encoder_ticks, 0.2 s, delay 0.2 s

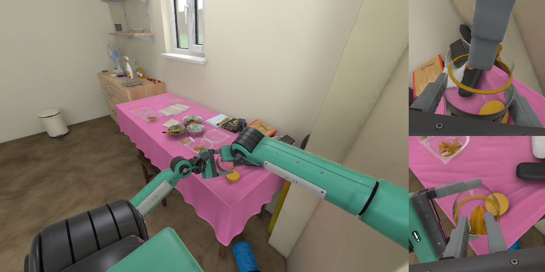R joints 91 -20 -92 72 -114 56 42, 526 390 195, 35 54 -77, 84 -54 0, 23. L joints -13 34 23 122 -113 40 -65, 550 420 142, 93 -32 -20, -37 -67 -65, 79. Torso joints 544. Camera 113 71 617, 56 64 -53, 75 -66 0
3083,1822,999,2862,749,2684,2528,23,1897,2439,2305,3437,764,2504,1304,79,544

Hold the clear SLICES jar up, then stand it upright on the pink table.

3074,1812,994,2841,747,2675,2520,20,1896,2439,2305,3437,765,2503,1303,76,544
